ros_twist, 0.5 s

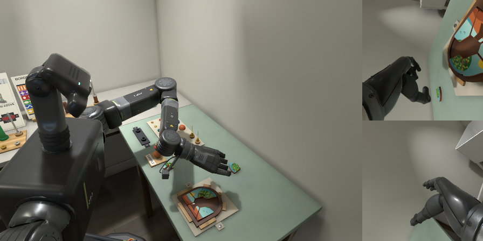R 476 -325 259, 55 83 9, 83 -56 0, 96, tips 15 -12 123, 21 106 124, 4 106 125, -13 107 122, -28 104 102. L 516 98 93, 64 36 -68, -64 74 -21, 31, tips 16 -15 108, 16 -79 108, 6 -43 74, -10 -41 65, -21 -39 59. Base. Camera 357 -440 678, 3 83 -56, 100 -5 -2

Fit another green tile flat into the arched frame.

right_twist: {linear: {x: 0.000, y: 0.000, z: 0.000}, angular: {x: 0.00, y: 0.00, z: 0.00}}
right_gripper: {position: 0.096}
right_thumb: {thumb_x: 0.000, thumb_y: 0.000, thumb_z: 0.000}
right_index: {index_x: 0.000, index_y: 0.000, index_z: 0.000}
right_middle: {middle_x: 0.000, middle_y: 0.000, middle_z: 0.000}
right_ring: {ring_x: 0.000, ring_y: 0.000, ring_z: 0.000}
right_little: {little_x: 0.000, little_y: 0.000, little_z: 0.000}
left_twist: {linear: {x: 0.115, y: 0.100, z: -0.018}, angular: {x: -0.88, y: 0.06, z: 1.03}}
left_gripper: {position: 0.032}
left_thumb: {thumb_x: 0.000, thumb_y: 0.000, thumb_z: 0.000}
left_index: {index_x: 0.000, index_y: 0.000, index_z: 0.000}
left_middle: {middle_x: 0.000, middle_y: 0.000, middle_z: 0.000}
left_ring: {ring_x: 0.000, ring_y: 0.002, ring_z: 0.001}
left_little: {little_x: 0.001, little_y: 0.000, little_z: 0.002}
cmd_vel: {linear: {x: 0.000, y: 0.000}, angular: {z: 0.000}}
